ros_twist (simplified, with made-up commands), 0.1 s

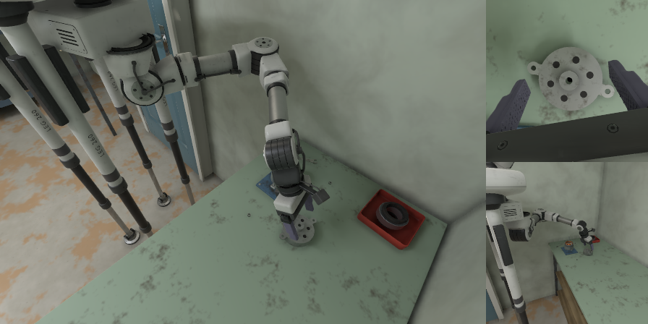R 770 -71 72, 41 -5 -91, -14 -99 0, 92. Base. Camera 751 -406 624, -29 61 -74, 90 44 1

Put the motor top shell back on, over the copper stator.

twist: {linear: {x: 0.000, y: -0.003, z: -0.011}, angular: {x: 0.07, y: -0.05, z: 0.00}}
gripper: {position: 0.052}
cmd_vel: {linear: {x: 0.000, y: 0.000}, angular: {z: 0.00}}
